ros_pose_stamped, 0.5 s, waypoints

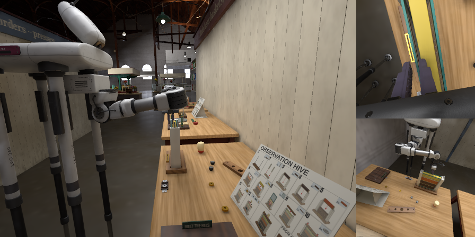R 555 321 299, 0 18 -98, 100 1 0, 13. Base. Camera 565 -911 560, 3 98 -19, 100 -4 -3
pose: {position: {x: 0.5547, y: 0.3210, z: 0.2992}, orientation: {x: -0.699, y: -0.709, z: -0.065, w: 0.063}}
gripper: {position: 0.0133}
base: {forward: 0.0000, left: 0.0000, turn_left: 0.000}

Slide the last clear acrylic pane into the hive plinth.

pose: {position: {x: 0.5852, y: 0.3035, z: 0.3269}, orientation: {x: -0.698, y: -0.710, z: -0.064, w: 0.063}}
gripper: {position: 0.0323}
base: {forward: 0.0001, left: 0.0000, turn_left: 0.000}
